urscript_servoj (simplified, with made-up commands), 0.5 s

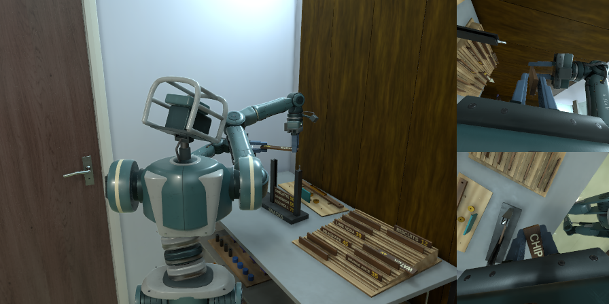R joints 117 -15 90 79 55 105 42, 415 -432 372, -18 0 -98, -92 36 17, 28. L joints 72 -14 -59 55 -53 43 -157, 466 -307 368, -16 -99 1, -2 1 100, 20. Torso joints 398. Base. Camera -1221 -121 918, 95 -2 -32, -2 -100 -1
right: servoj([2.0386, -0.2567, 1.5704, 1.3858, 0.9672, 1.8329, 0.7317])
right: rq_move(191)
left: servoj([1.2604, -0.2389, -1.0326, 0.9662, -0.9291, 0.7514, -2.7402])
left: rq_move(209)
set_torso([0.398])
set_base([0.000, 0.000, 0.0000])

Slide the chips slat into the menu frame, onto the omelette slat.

right: rq_move(255)
left: rq_move(255)
set_base([0.000, 0.000, -0.0001])
